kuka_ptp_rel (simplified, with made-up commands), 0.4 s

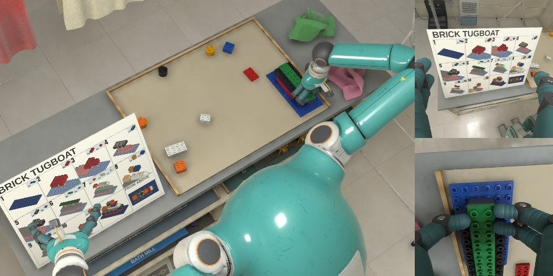R joints 81 132 -76 135 103 -62 -57, 288 -443 55, 1 -1 -100, 16 99 0, 26, tips 0 -24 129, 12 18 129, -12 18 130. L joints 134 147 -66 118 -47 77 -96, 327 427 379, 73 -37 -58, -38 -92 11, 126, tips 0 75 145, 12 -74 147, -12 -74 147. Torso joints 397. Base. Camera -225 591 1720, 32 -36 -87, -68 -73 5

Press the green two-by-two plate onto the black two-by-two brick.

R: PTP_REL {A1 0.67, A2 1.08, A3 1.30, A4 0.23, A5 1.55, A6 -1.50, A7 -0.59}
R: GRIP(31.1)
R: SET_thumb({thumb_x 0.0, thumb_y -11.2, thumb_z 2.4})
R: SET_index({index_x 0.0, index_y 7.0, index_z 1.2})
R: SET_middle({middle_x 0.0, middle_y 9.1, middle_z 2.0})
L: PTP_REL {A1 0.12, A2 0.21, A3 -0.15, A4 -0.11, A5 0.09, A6 0.13, A7 -0.27}
